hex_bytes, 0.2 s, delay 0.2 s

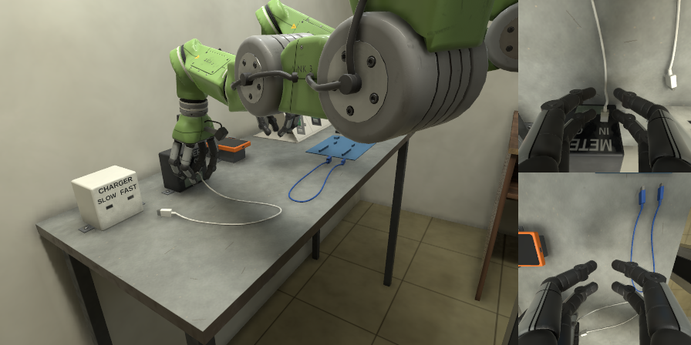R 37 222 821, -1 100 0, 82 0 -57, 20, tips 18 -18 146, 18 18 147, -18 18 146, -18 -18 146. L -166 293 722, -12 99 9, -59 0 -81, 24, tips 18 20 147, 18 -20 147, -18 -20 147, -18 20 147. Base. Camera 343, -2 38 92, 100 5 0

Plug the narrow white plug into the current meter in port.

800800800800800800D8280080080080080080080080080080080080083F7FD7EE800800800D698007EC8048008168038008128008007EB7FC800800800
